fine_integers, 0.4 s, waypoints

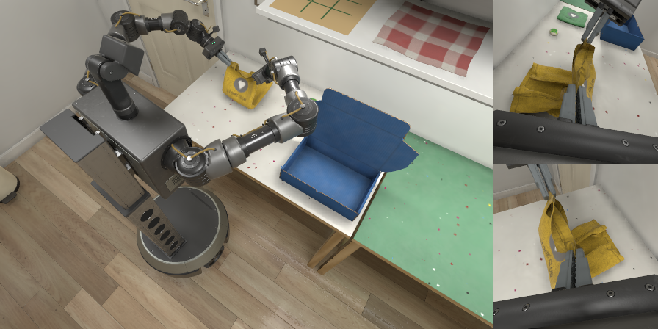R 641 -50 170, 21 72 -67, 98 -14 15, 3. L 629 104 169, 11 -86 -50, -99 -15 3, 4. Base. Camera -158 -668 1060, 39 33 -86, 64 -77 -1
64085,-4967,17047,-18642,-17210,-9704,324,62932,10434,16886,17259,-14610,9575,387,0,0,0

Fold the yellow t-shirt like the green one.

68126,-4613,15839,-20355,-15009,-9043,0,66847,10763,15730,18519,-12385,8443,510,-5,0,3
